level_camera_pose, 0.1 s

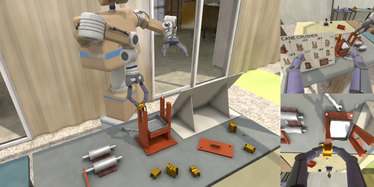R -27 524 847, 16 95 -27, 89 -2 46, 19, tips 0 -17 145, 0 18 146. L 195 409 1199, 12 50 -86, -97 -11 -20, 126, tips 0 75 146, 0 -74 147. Base. Camera 788, -2 49 87, 100 5 0
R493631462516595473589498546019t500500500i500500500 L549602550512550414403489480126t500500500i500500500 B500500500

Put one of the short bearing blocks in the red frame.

R493632462517595473589498546004t500530482i500454470
